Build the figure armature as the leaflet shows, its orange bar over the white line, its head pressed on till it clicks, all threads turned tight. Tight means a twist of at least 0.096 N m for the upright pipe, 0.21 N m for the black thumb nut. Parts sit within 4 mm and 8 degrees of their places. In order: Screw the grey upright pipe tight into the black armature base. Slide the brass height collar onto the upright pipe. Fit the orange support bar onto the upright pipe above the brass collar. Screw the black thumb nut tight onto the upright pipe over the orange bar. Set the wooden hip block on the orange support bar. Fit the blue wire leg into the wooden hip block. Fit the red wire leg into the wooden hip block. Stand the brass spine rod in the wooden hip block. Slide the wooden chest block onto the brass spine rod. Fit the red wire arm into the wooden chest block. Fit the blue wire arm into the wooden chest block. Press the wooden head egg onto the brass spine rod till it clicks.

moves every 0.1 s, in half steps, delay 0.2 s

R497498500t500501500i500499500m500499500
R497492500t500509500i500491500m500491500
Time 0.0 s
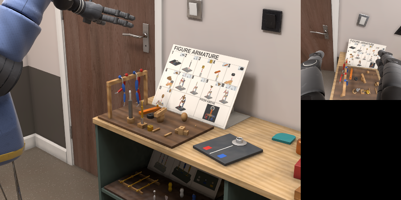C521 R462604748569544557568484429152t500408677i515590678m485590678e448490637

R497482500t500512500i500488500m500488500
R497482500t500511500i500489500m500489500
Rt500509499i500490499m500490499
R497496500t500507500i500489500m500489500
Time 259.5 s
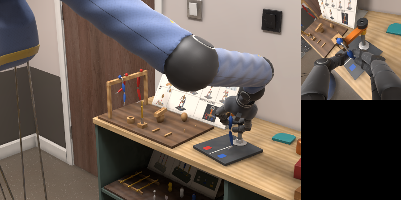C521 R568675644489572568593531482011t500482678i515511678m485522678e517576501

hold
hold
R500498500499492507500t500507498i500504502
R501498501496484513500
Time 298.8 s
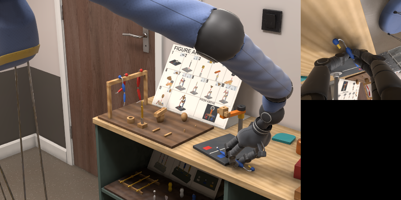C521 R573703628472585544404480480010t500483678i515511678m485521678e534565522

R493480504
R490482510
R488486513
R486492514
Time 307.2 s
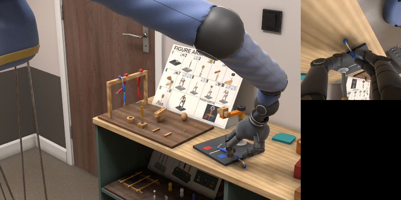C521 R575699632481587545402480499020t500479676i515522678m485521678e534563519

R493500504i500502501m500502501
hold
R497498500
Rt500499500
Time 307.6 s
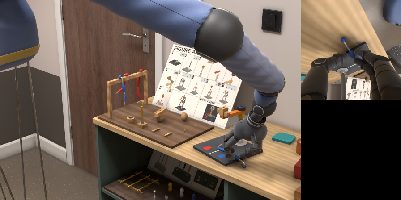C521 R574700633481587545402479499021t500478677i515521678m485521678e533565520

hold
Rt500506500i500499500
Ri500496501
Rt500506500
Rt500505500
Rt500503500
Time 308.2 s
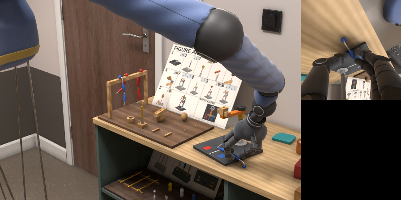C521 R573700633481587545402479499016t500482677i515520679m485521678e533565520

hold
hold
hold
hold
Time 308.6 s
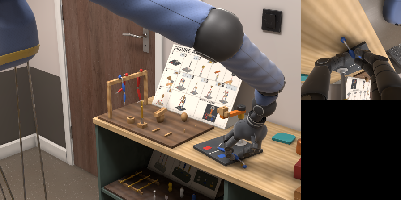C521 R573700633481587545402479499012t500486677i515520679m485521678e533565520

hold
R501498499496500507500
R503496497493500513500
R501496499495500511500
hold
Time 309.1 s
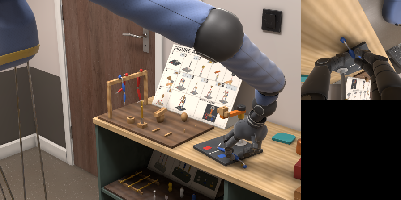C521 R574700633479587544403477499012t500486677i515519679m485521678e534565521

hold
hold
hold
hold
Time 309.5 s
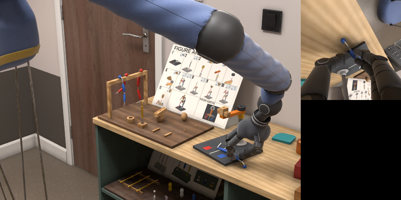C521 R574700633475587542404472500011t500486677i515518679m485521678e534567524

Ri500493499
hold
R497496500
Ri500495499
